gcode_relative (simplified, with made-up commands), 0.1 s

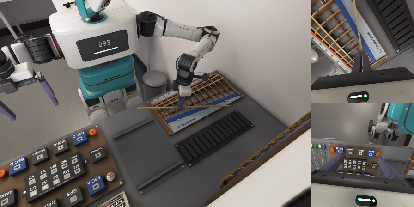R 270 -316 1052, 0 0 -100, 0 100 0, 128. L 388 247 872, 1 1 -100, 90 -44 1, 5. Base. Camera 799 -117 1535, -56 30 -77, 47 88 1

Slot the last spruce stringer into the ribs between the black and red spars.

T2 G91 G1 X-8.0 Y26.1 Z0.1 A0.0 B0.1 C5.6 S0.0
